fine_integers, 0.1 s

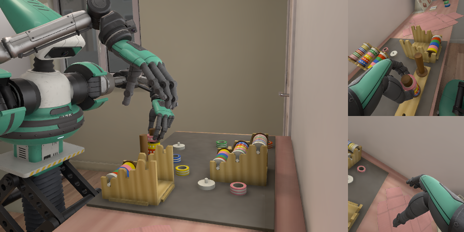R 553 -183 1159, 0 0 -100, 100 0 0, 96, tips 15 -12 123, 21 106 124, 4 106 125, -13 107 122, -28 104 102. L 358 189 968, -18 -25 -95, -80 60 0, 41, tips 15 -17 125, 24 -74 125, 6 -73 125, -10 -43 56, -22 -42 51. Base. Camera 878 -763 1260, -41 89 -20, 91 41 -4
55325,-18342,115871,-22200,-22208,15,9600,1496,-1205,12306,2111,10565,12424,395,10633,12532,-1254,10669,12162,-2815,10436,10222,35773,18907,96776,12796,-25531,2005,4138,1510,-1693,12452,2413,-7362,12546,638,-7301,12538,-1008,-4328,5571,-2194,-4194,5081,0,0,0

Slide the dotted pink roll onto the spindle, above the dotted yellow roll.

55326,-18361,115872,-22201,-22209,10,9600,1492,-1200,12307,2112,10562,12425,393,10631,12533,-1256,10666,12164,-2816,10434,10224,35802,18912,95932,12821,-25547,2008,3950,1511,-1826,12441,2400,-7306,12539,636,-7255,12528,-1021,-4357,5557,-2154,-4193,5076,-3,5,-2
